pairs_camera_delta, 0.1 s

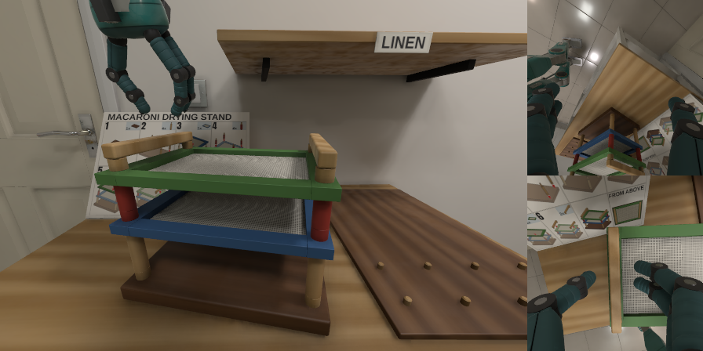R -164 -114 309, 4 80 59, 99 6 -14, 46, tips 0 -32 146, 12 31 146, -12 31 147. L -439 -21 84, 21 89 40, -51 -26 82, 126, tips 0 76 146, 12 -74 147, -12 -75 146. Base. Head -25 18. Camera 261, 0 -95 -30

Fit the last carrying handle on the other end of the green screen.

R: position x=+12 y=-6 z=-39 rotation rx=-0.1 ry=+0.0 rz=-0.1 grip=+1 thumb thumb_x=+0 thumb_y=+0 thumb_z=+0 index index_x=+0 index_y=+1 index_z=+1 middle middle_x=+0 middle_y=+0 middle_z=+0 | L: position x=+0 y=+0 z=+0 grip=-1 thumb thumb_x=+0 thumb_y=+0 thumb_z=-1 index index_x=+0 index_y=+0 index_z=+0 middle middle_x=+0 middle_y=+0 middle_z=+0 | base forward=+0 left=+0 turn_left=+0.0 | head pan=+0.1 tilt=+0.1
